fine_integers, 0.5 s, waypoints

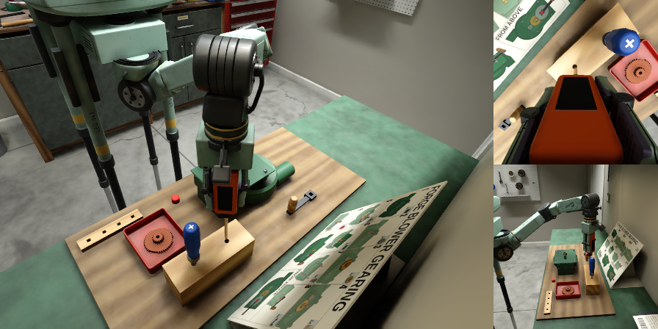R 741 -96 233, 1 2 -100, -70 -71 -2, 41. Camera 994 -318 623, -51 53 -68, 67 74 8
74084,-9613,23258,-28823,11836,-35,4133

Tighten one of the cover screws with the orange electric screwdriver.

67560,-6985,27898,-28878,11865,15,3194
